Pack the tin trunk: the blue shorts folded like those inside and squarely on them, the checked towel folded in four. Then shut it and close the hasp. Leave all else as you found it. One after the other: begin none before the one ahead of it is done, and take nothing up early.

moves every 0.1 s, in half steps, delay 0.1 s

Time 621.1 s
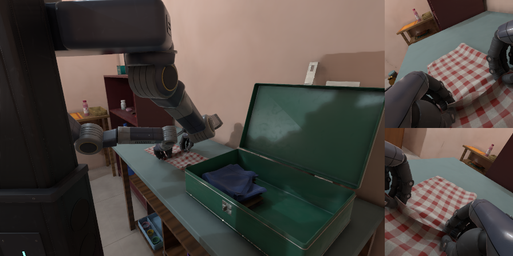C516 R485611517468594491421479557000t516546619i520560624m504563624r488566621l473563609e505557437 L464611496511594532561519423000t516452619i521438624m504437624r488437621l472437609e401562432

R505502493498502501500t502513494i500489496m500493498l500497500 L500504491r500504500
R505502493t502514494i500488496 L501504493i500513496m500507498l500502500
Rr500497499 L503504492499498498500t502487494
R505500493499500498500l500499500 L502504490r500502500l500501500
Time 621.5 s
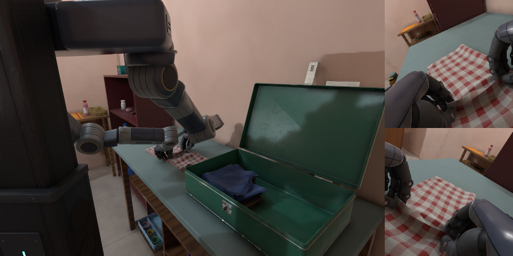C516 R485611516468594491421479558000t517547620i521560624m504562624r488565621l473561609e505557436 L465611495511594533561520424000t517452620i521439624m504438625r488440621l472439609e402561431

R505500493t501515493i499487495m501493498l500499500 L500504491t502486493i499513495m500507497r500502500l500501500
R505500496l500499500 L500504491t501485493i499514495m500508497r500503500l500501500
Ri500486495r500499500l500499500
Rl500499500
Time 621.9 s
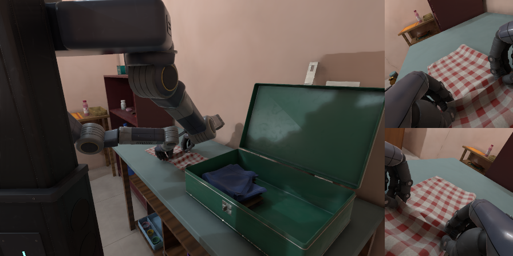C516 R486611516468594490421479557000t517547620i521560625m504562624r488564621l473559609e505557436 L465611495511594533561520424000t517452620i521438625m504438625r488441622l472440609e403561431

Rt502515492r500499500 Ll500501500
Rt501516492m500493497l500499500
hold
Li499515495
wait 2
R501498497 L497500495t502485492m501508497r500502500
R501494497 L497498495
R501492497r500499500 L498494496
R499488498r500499500 L498490496m500508497l500501500
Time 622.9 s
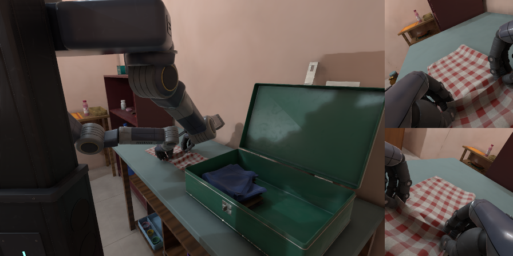C516 R487611516468594490421479558000t517547620i522560625m504561624r488563621l473558609e506557436 L466611494511594533561520424000t517452620i521439625m504439625r488443622l472441609e402562431

R499486498r500499500 L496488497
R499486498i499485495r500499500 L496488497t502484492
R499484498m500493498r500499500 L496486497i499515495
R499480498r500499500 L496482497r500501500
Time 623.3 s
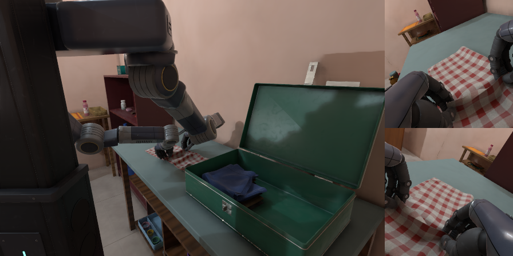C516 R487608516468594490421479558000t517547620i522560625m504561624r488562620l473558609e506558435 L466608494511594533562519424000t517452620i521439625m504440625r488444622l472442609e402562432

R498478496t501514493i498486495l500499500 L496478497
R498476496t501517492i498485494m500493497r500499500 L496476497i500516494m500508497l500501500
R499476498r500499500 L497476499t502483492
R497476499m501493497r500499500l500499500 L499476498
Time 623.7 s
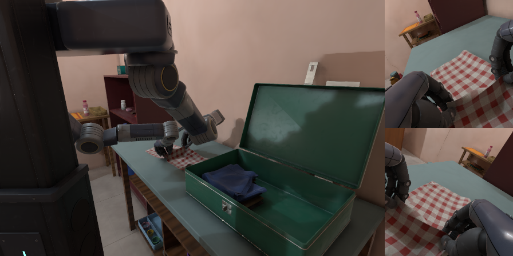C516 R487604515468594490421479558000t517547621i521560625m504560625r488561620l473557609e507558434 L465604494511594533562519424000t517452620i521439625m504440625r488444622l472442609e402561432

R497474499t502518491i499484494r500499500e510492502 L498476496m501508497r500501500
R499478498t501511495i499488496m501495498 L498478496
R499486498t500507498i499490497m500496499 L499486498
Rt500506498i499491497r500501501 L497494499t501483491
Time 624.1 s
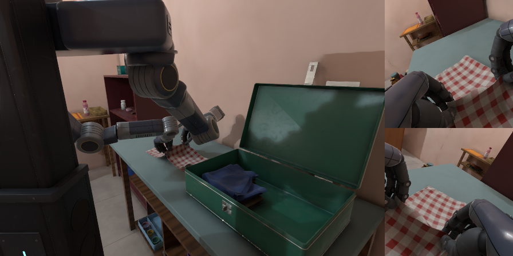C516 R487599516468594490421479558000t517547621i521560625m504560625r488560620l472557609e508557434 L466599494511594533562519424000t517452621i521439625m504440625r488445622l472443609e402561433

Rt499504499i499492498l500499500
hold
Rr500499500
Rt500506498i500492497l500499500
hold
R499486498r500499500 L498488496
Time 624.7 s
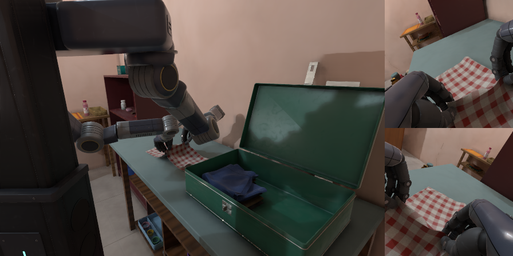C516 R487599516468594490421479558000t517546622i521559626m504559625r488560621l472555609e508557434 L465599494511594533562519424000t517452621i521439625m504440625r488445621l472443609e402561433

R499466498 L498468496500502500500e497492512
R497450499501498497500 L497452499
R496448497t500508496i499490496m500495498r500499500 L496446500498502501500
R498448496499498498500t500511495i499488496r500498499 L497448499497504499500
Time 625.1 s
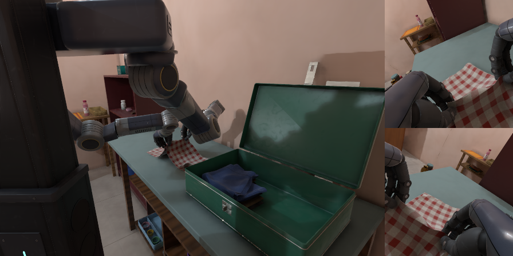C516 R487590516469595490420480557000t517546622i521559626m504559625r488559621l472555609e509556434 L465590494511594532561519423000t517452621i521439625m504440625r488445621l472443609e401559435

R498448496t501514493i499487495m500494497 L497450499
R497448499501498497500t501513494 L497450499500504500500
R496450497t500508497i499490497m501496499 L499450498500504500500
R498452496t500505498i500492497r500501501 L496452497498504501500
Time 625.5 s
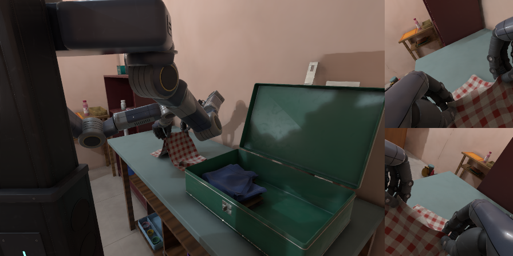C516 R486580515471595490419481556000t517546622i521559626m504559625r488557620l472555609e511554436 L465580494513594531558518421000t517452621i521439625m504440625r488445621l472443609e401557438

R498452496499500498500 L497452499498506501500
R498452496501498497500t500506498i500491497 L497452499500506500500
R496454497501498497500r500499500 L497454499500506500500
R496456497 L497454499498504501500
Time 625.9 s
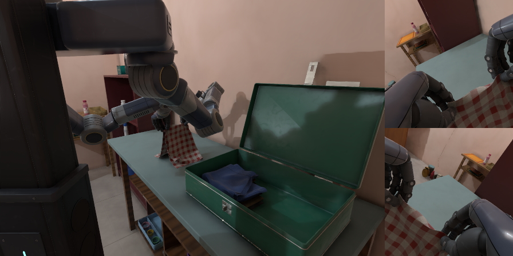C516 R487568515473596490418482555000t517545622i522558626m505558626r488558621l472555609e512550437 L465568495514595529554517418000t517452621i521439625m504440625r488445621l472443609e402554440

R498456496501498497500e511480508 L497456499498504501500
R498456496r500499500e512478507 L497458499498506501500
R498458496501500497500 L497458499498508501500
R498460496501500497500 L497460499500508500500
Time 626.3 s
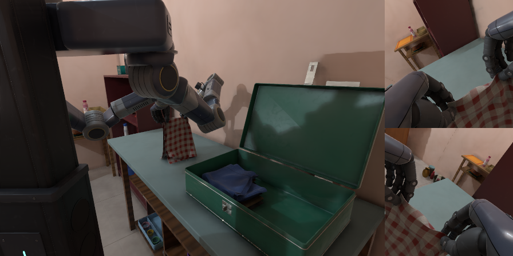C516 R487560515474596490418483555000t517545622i522558626m505558626r488557621l472555609e514547439 L465560495514595527551517415000t517452621i521439625m504440625r488445621l472443609e403551442

R498462496501498497500r500499500 L497462499499506498500
R496460497503500496500 L497462499497506499500e499480516
R497462495 L496462500498508501500
R499464494501502497500r500499500 L496464500498510501500
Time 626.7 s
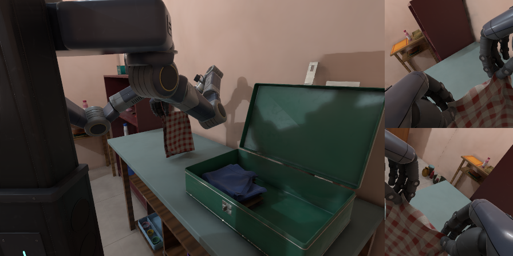C516 R487552515476597492418484554000t517545622i522558626m505558625r488556621l472555609e515543441 L465552495516596525546516413000t517452621i521439625m504440625r488445621l472443609e403547445

R499464494501502497500 L496464500498512501500
R499464494503504496500 L494464501498514501500
R498464492503506496500r500499500 L492464502498516501500
R498466492503508496500 L493466504498518501500
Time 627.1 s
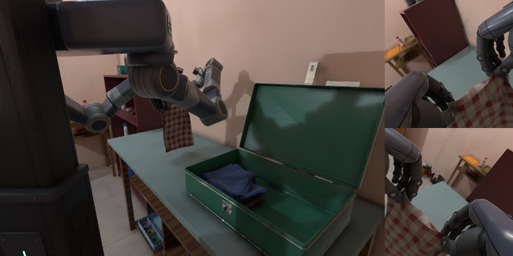C516 R487545514478597494419486557000t517545622i522558626m505558625r488555621l472555609e517541441 L464545495517596522536514408000t517452621i521439625m504441625r488445621l472443609e402544448

R500466491503510496500 L493466504498520501500
R499466489502512495500r500499500 L493466504498522501500
R500468487502514495500 L493466504498524501500
R500468487503514496500 L491468504498526501500
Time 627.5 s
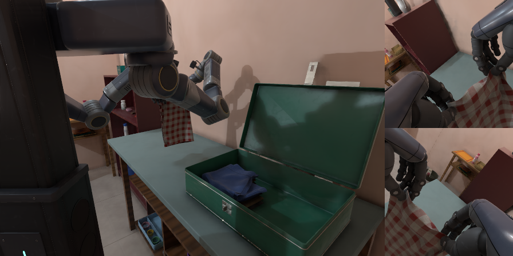C516 R488538512481598497424487564000t517545622i522558626m505558625r488554621l472555609e518540441 L463538497519597517521513403000t517452621i521439625m504441625r488445621l472443609e400542451

R500468487503514496500r500499500 L489468505498526501500
R498468487502516495500 L492470506498526501500
R497470486502516495500 L492470506498528501500
R499472485502516495500r500499500 L492470506499530503500
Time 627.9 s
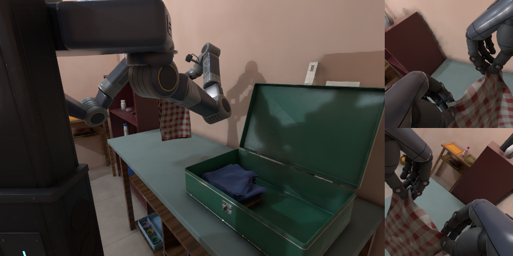C516 R488531510484599501432488572000t517545622i522558626m505558625r488553621l472555609e520539440 L462531498521597511500512401000t517452621i521439625m504441625r488445621l472443609e397540453

R499472485504518494500l500499500e513492494 L491470509501532502500
R498472483504520494500 L493474508498532501500
R497472481502520495500r500499500 L493474508498534501500
R496474482502520495500t500510496i499490497m500496498 L493474508499534503500
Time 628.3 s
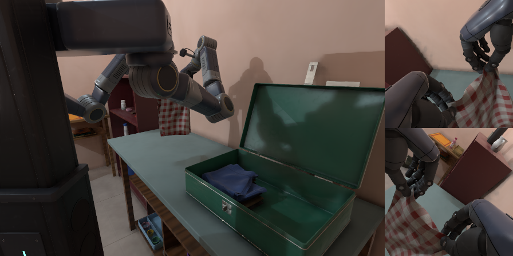C516 R488525506490599505444490582000t517545622i522558626m505558625r488552621l472554609e522537439 L461525500522598504472511405000t517452621i521439625m504441625r488445621l472443609e393537456

R496474482502522495500t500509497 L492474511499534503500e483478515
R496476482501522493500t500510496r500499499e510484497 L494476510499536503500e484476517
R494476483501522493500t500513494i498488495m500495497r500498499e521476492 L494476510499536503500
R495482485502516495500t500513495m500495498r500499500e521476492 L496482506501530502500
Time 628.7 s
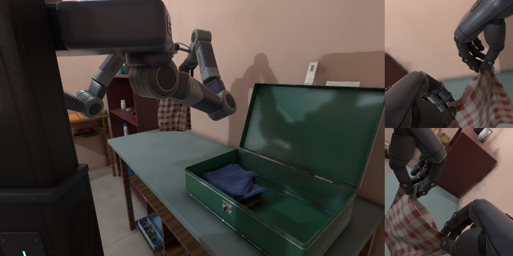C516 R488520503495600508456491590000t517545622i521558626m504557625r488551621l472554609e525534438 L460520503519598498450509414000t517452621i521439625m504441625r488445621l472443609e390531459

R497490490501508497500t500508497i499491497m500496499r500501500e511488495 L496490502
Rr500501500
hold
Rl500499500
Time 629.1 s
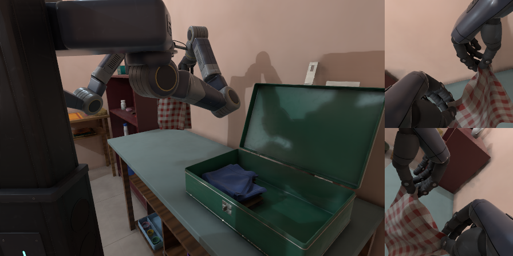C516 R488519503496600508460491591000t516545623i521559626m504557626r488551621l472554609e526532437 L460519503519598498444509417000t517452621i521439625m504441625r488445621l472443609e390531460

hold
R496498497
hold
R496498497 L496498495
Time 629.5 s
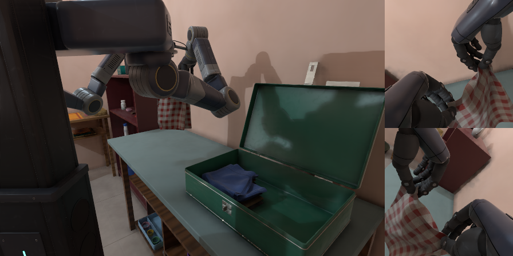C516 R488519503496600508460491591000t516545623i521559626m504557626r488551621l472553609e526532437 L460519503519598498444509417000t517452621i521439625m504441625r488445621l472443609e390531460

hold
hold
hold
hold
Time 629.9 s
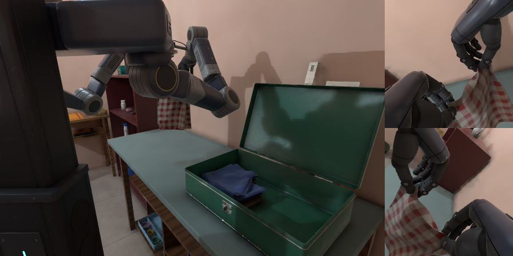C516 R488519503496600508460491591000t516545623i521559626m504557626r488551621l472553609e526532437 L460519503519598498445509417000t517452621i521439625m504441625r488445621l472443609e390531460

hold
hold
hold
hold
hold
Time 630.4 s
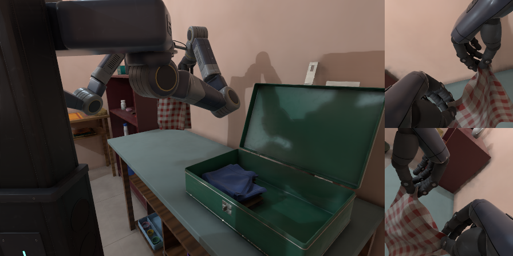C516 R488519503496600508460491591000t516545623i521559626m504557626r488551621l472553609e526532437 L460519503519598498445509417000t517452621i521439625m504441625r488445621l472443609e390531460

hold
B500500499
B499499494
B498497485
B497496475
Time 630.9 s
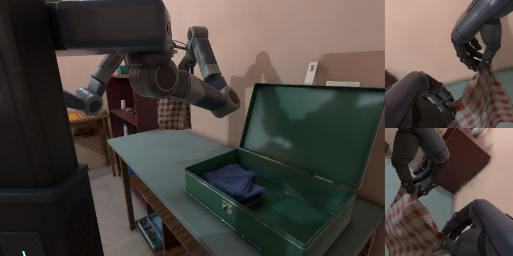C516 R489519502496600508461491592000t516545623i521559626m504557626r488551621l472553609e528532435 L461519502519598498443509418000t517452621i521439625m504441625r488445621l472443609e392531460

B495494465
B494493455
B493491447
Lt501483491 B492490440
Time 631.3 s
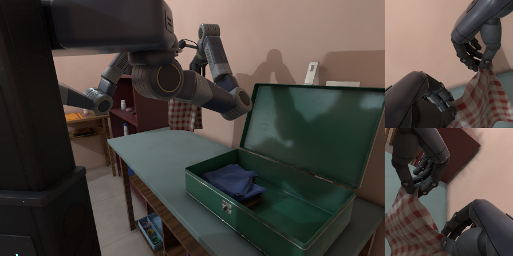C516 R507519490497600508472491596000t516545623i521559626m504557626r488551621l472553609e539532417 L479519494519598495434509425000t517452621i521439625m504441625r488445621l472443609e407531460

B490489434
B490489429
B489488425
B489488422
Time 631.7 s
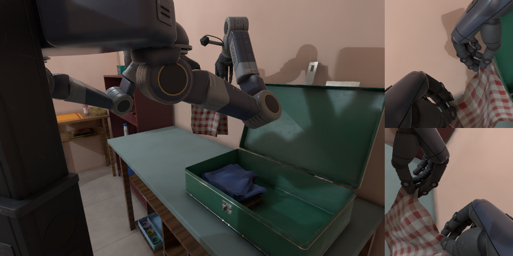C516 R535519465499600509492491599000t516545623i521559626m504557626r488551621l472553609e550532386 L508519475517598492420509440000t518452621i521439625m504441625r488445621l472443609e432531457

B489488421
B489488422
B489487423
B490488426
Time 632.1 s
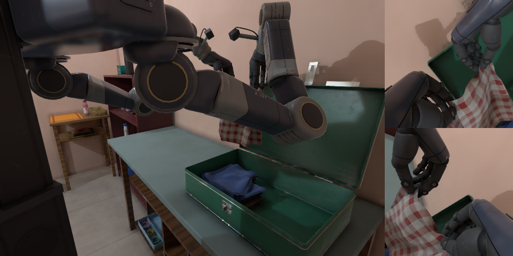C516 R559519430501600509516491598000t516545623i521559626m504557626r488551621l472553609e556532350 L536519446515598488408509461000t518452621i521439625m504441625r488445621l472443609e457531446

B490489430
B491490436
Li499517494l500501500 B492490442
B493492450
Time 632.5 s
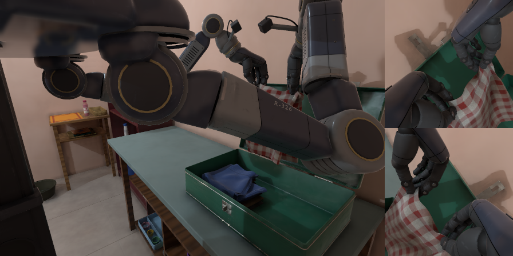C516 R574519392503600508538491592000t516545623i521559626m504557626r488551621l472553609e553532319 L555519412512598485402509483000t518452621i521438626m504442625r488445621l472443609e476531433

R496498502 B494493459
B496495468
B497496477
B498498487
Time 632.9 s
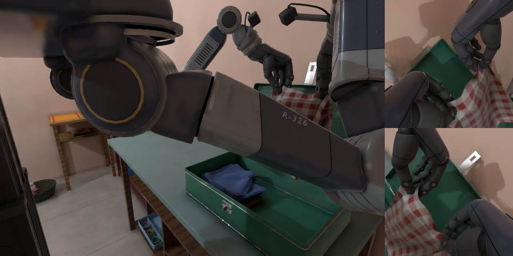C516 R578519373504600508547491588000t516545623i521559626m504557626r488551621l472553609e549532304 L561519396510598484401509494000t518452621i521439626m504442625r488445621l472444609e484531425

hold
Lm500507497
hold
Lt501482491
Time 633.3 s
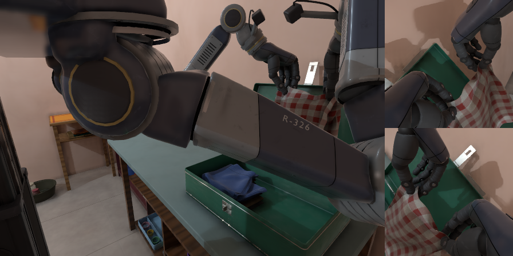C516 R578519373504600508548491587000t516545623i521559626m504557626r488551621l472553609e549532303 L561519395510598483401509494000t518452621i521439626m504442625r488445621l472444609e485531425

Lr500501500
hold
Lm501507497
Li499518494
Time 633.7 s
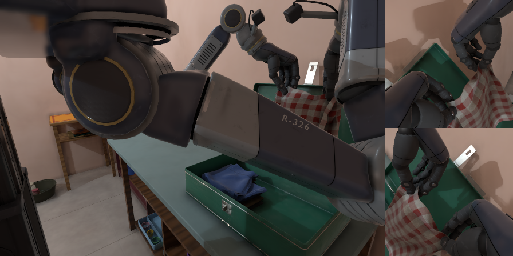C516 R578519372504600508548491587000t516545623i521559626m504557626r488551621l472553609e549532302 L561519395510598483401509494000t518451621i521438626m503443625r488446621l472444609e485531425

hold
Li499518493l501501500
Lt501481490i499518493r500501500
hold
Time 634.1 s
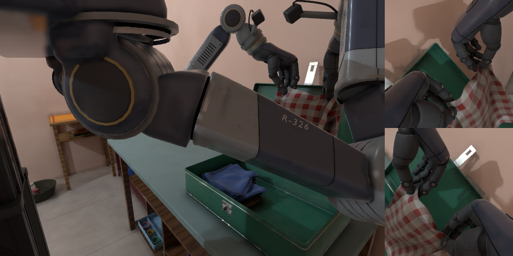C516 R578519372504600508548491587000t516545623i521559626m504557626r488551621l472553609e549532302 L561519395510598483401509494000t518452621i521439626m504443625r488446621l472444609e485531425

hold
hold
hold
hold
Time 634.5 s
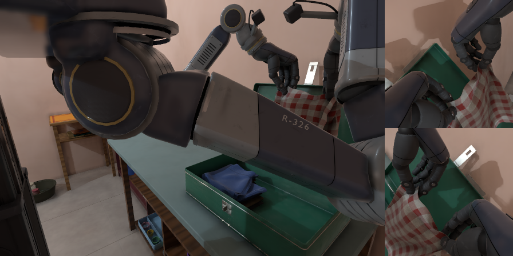C516 R578519372504600508548491587000t516545623i521559626m504557626r488551621l472553609e549532302 L561519395510598483401509494000t518452621i520439626m504443625r488447621l473445609e485531425

hold
hold
hold
hold
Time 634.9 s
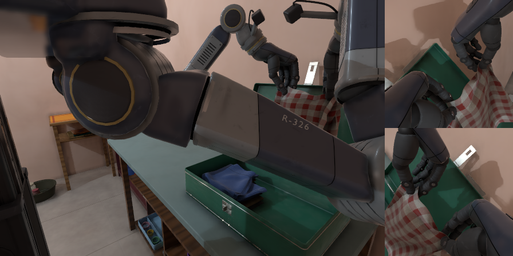C516 R578519372504600508548491587000t516545623i521559626m504557626r488551621l472553609e549532302 L561519395510598483401509494000t518452621i520439626m504443625r488447621l473445609e485531425

hold
hold
hold
hold
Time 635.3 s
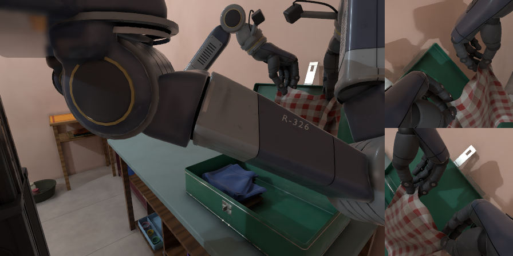C516 R578519372504600508548491587000t516545623i521559626m504557626r488551621l472553609e549532302 L561519395510598483401509494000t518452621i520439626m504443625r488447621l473445609e485531425

hold
hold
hold
hold
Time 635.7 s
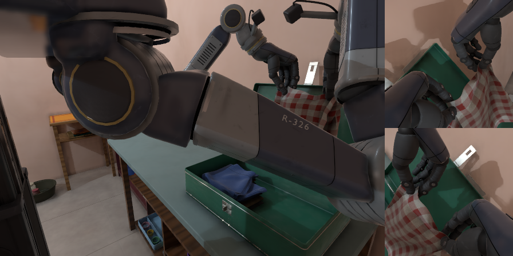C516 R578519372504600508548491587000t516545623i521559626m504557626r488551621l472553609e549532302 L561519395510598483401509494000t518452621i520439626m504443625r488447621l473445609e485531425

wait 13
R500514496504504503500 L497514499497494499500
R504530494505508506500 L501530497496490497500
R505536493505510506500 L503536496496488497500
R505534496507508505500 L504534498496488497500
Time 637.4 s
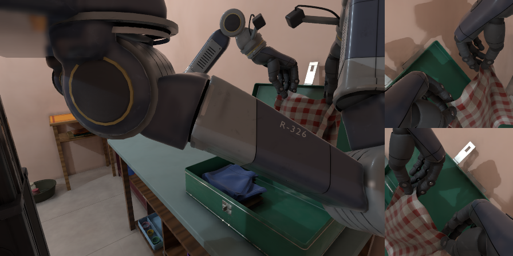C516 R579525371501599511553490584000t516545623i521559626m504557626r488551621l472553609e547538301 L562525394512598482401510488000t518452621i520439626m504443625r488447621l473445609e483535424

R505532496507508505500 L503534501496488497500
R507532496505508506500 L503534501496488497500
R508532498504508505500 L504532503496490497500
R508532498504508505500 L506530504496490497500
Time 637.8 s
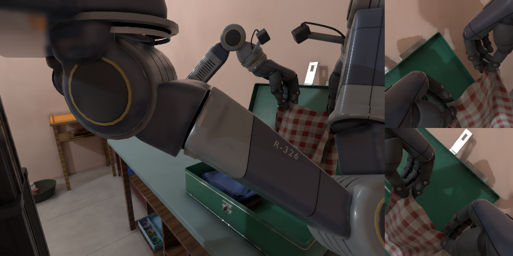C516 R581531371497599515557489581000t516545623i521558626m504557626r488551621l472553609e543545300 L563531394515597481403511480000t518452621i520439626m504443625r488447621l473445609e480542423

R506530499506506504500m500496498 L506530504496490497500
R507530501506506504500 L504530503498490496500
R508528503504506503500 L504530505499492498500
R509528505504504503500 L508528507499492498500
